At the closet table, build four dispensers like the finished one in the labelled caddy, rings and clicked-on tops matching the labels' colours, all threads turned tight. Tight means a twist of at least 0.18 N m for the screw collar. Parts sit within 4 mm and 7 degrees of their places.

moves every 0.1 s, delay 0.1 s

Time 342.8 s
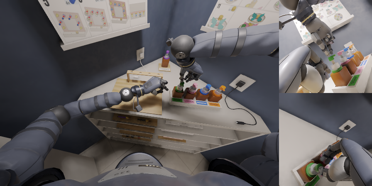C552 R560588343500600500595500530007t516536623i523558625m506557625r490540565l479539559e603520298 L537600336581555521450583476000t521456580i517453624m506456574r490459566l478461560e411596295

Rt499502501i500496500m500496501l500500501
Rt500504500i500495500m500495500
Rt500506500i500495500m500496500
Rt500502499i500499499m500499499
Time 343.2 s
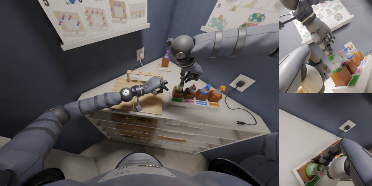C552 R560588343500600500595500530000t515539625i524553626m506552625r490540566l479539560e603520298 L537600336581555521449583476000t521456580i517453624m506456574r490459566l478461560e411596295

R500502500t500507497i499496498m500496498r500500499l500500499
R500505500t501513495i498494498m500493497r500500497l500500497
R500506499l501500497
R500505499t500503500i500498500m500498500r500500497
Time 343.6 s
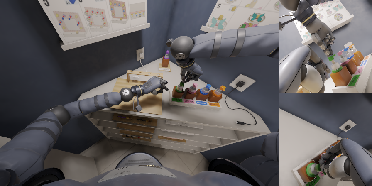C552 R559589343500600500595500530000t515543623i523551625m507550625r490540564l479539558e603520299 L537600336581555521450583476000t521456580i517453624m506456574r490459566l478461560e411596295

R500505500t501508497i499496498m499496498r500500497l501500498
Rt501513495i498493497m499493497l500500498
Rt501514494i498492496m499493496r500500497l500500498
Ri498493497l500500498
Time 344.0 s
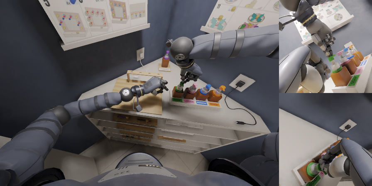C552 R559589343500600500595500530000t515543623i523550625m507549625r491540561l479539555e603521299 L537600336581555521450583476000t521456580i517453624m506456574r490459566l478461560e411597295

Rr500500497l500501498
R501507500l500501498
R501510500r499501498l500501498
R501512500
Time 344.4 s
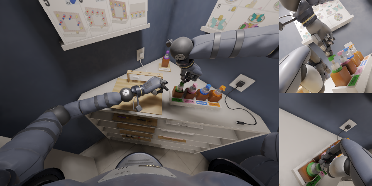C552 R559590343500600500595500530000t515544623i523551625m506549624r491540558l479540552e603521299 L537600336581555521450583476000t521456580i517453624m506456574r490459566l478461560e411596295

R501513500l500501499
R501514500r500501499
hold
R502514501i498492497r500502499
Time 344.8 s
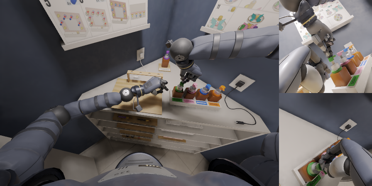C552 R559590344500600501595500530000t515545623i524551625m506550624r490542556l478541551e604521300 L537600337581555521450583476000t521456580i517453624m506456574r490459566l478461560e411597296

hold
R502512501
R502505501 L500501503500498500500
R502496501t501512496i498493497 L499501502500494500500
R501486501499501500500t501504498i499499499m500500499r500499502l500500501 L497500501500489501500e492471514
R501479499t500489501i501512501m500513501r500499504l500499503 L495498500501485501500e494466517
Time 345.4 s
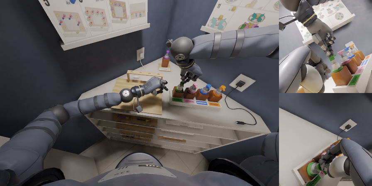C552 R560588343500600500595500530000t515544623i524550625m506550625r490543556l478541551e603520298 L536600336579555526451583473000t521456580i517453624m506456574r490459566l478461560e409591297

R505480497500503500500t500479501i501520501m501521501r500497507l500499505 L493498500501483501500e499475513
R512486497500506500500t500479501i501518500m500519501r500498507l500499504 L493500500501482501500e503487509
R520491497500509500500i499511499 L494500501501482501500e507495506
R527496497500511500500l500500502 L494500501501482501500e510503503
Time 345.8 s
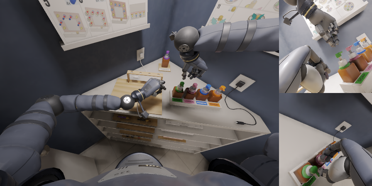C552 R563581342499600500597501524030t515525624i524570626m507570625r490540564l478540556e607518295 L533599337570556545458583463000t521456580i517453624m506456574r490459566l478461560e410584302

R529498496500512500500r500500502 L494500500501482501500e512507502
R529499494500513499500l501500502 L494500500501482501500
R529500494500513499500l501499502e513502488 L494499501501482501500
R529501495500514500500 L494500501501481501500
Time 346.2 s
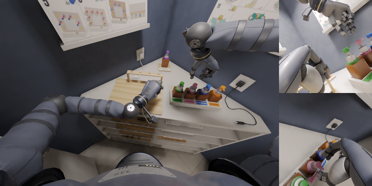C552 R575580340500600500600500506036t515522624i523572625m506572625r490540566l478540558e612520290 L529599338555556563468583454000t521456580i517453624m506456574r490459566l478461560e415588302

R529501496500514500500 L495500501501481501500
R529502495500513500500 L495500501501482501500e524514500
R525504495500511499500 L495499502501482501500
R520506496500509499500 L495499502501482501500
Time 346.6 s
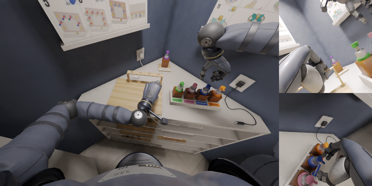C552 R587581338499600500599501486036t515522624i523572625m506572625r490540566l479539559e618523285 L526599339535555575480583448000t521456580i517453624m506456574r490459566l478461560e425595302

R512508498500505500500 L494499501501481500500
R505508499500502500500 L494500502501481500500e528511497
R501505500 L495500502501482501500
L495499502501482501500e527513492
